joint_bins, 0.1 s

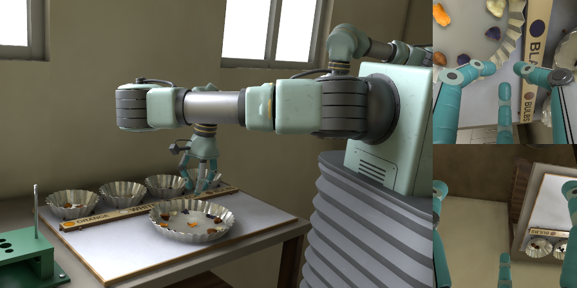R joints 103 23 -84 104 -117 121 132, 448 -64 259, 0 0 -100, 0 100 0, 142, tips 0 -82 147, 71 41 147, -71 41 147. L joints 76 59 -83 112 -136 106 69, 462 315 78, 7 4 -100, 65 76 7, 26, tips 0 21 147, 18 -11 146, -18 -10 147. Torso joints 347. Base. Camera -560 646 468, 91 -33 -24, -32 -94 9

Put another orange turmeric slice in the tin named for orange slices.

128 128 128 128 128 128 128 255 128 128 128 128 128 128 128 128 128 126 138 128 138 131 125 121 47 128 128 128 128 128 128 128 128 128 128 128 128 128
